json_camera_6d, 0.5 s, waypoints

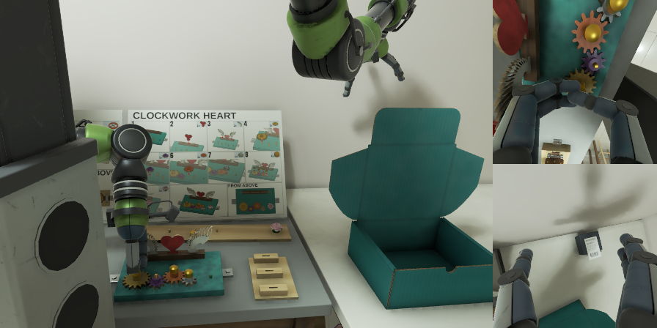R 350 -225 1012, 32 61 73, 94 -31 -16, 126, tips 0 -75 146, 12 74 147, -12 74 147. L -209 205 696, -2 94 33, 21 32 -92, 0, tips 0 -1 122, 12 -2 126, -12 -2 125. Base. Camera 463, 3 -94 -33
{"right": {"position": [0.350, -0.225, 1.012], "rotation": [-0.127, -0.731, 0.670, 0.939, -0.306, -0.156], "gripper": 0.126, "thumb": [0.000, -0.075, 0.146], "index": [0.012, 0.074, 0.147], "middle": [-0.012, 0.074, 0.147]}, "left": {"position": [-0.209, 0.205, 0.696], "rotation": [0.977, -0.049, 0.206, 0.211, 0.324, -0.922], "gripper": 0.000, "thumb": [0.000, -0.001, 0.122], "index": [0.012, -0.002, 0.126], "middle": [-0.012, -0.002, 0.125]}, "base": [0.000, 0.000, 0.000]}

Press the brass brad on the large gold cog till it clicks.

{"right": {"position": [0.352, -0.224, 1.011], "rotation": [-0.127, -0.730, 0.671, 0.939, -0.306, -0.155], "gripper": 0.126, "thumb": [0.000, -0.075, 0.146], "index": [0.012, 0.074, 0.147], "middle": [-0.012, 0.074, 0.147]}, "left": {"position": [-0.209, 0.191, 0.691], "rotation": [0.977, -0.056, 0.205, 0.212, 0.328, -0.920], "gripper": 0.000, "thumb": [0.000, -0.007, 0.119], "index": [0.012, 0.006, 0.123], "middle": [-0.012, 0.006, 0.123]}, "base": [0.000, 0.000, 0.000]}
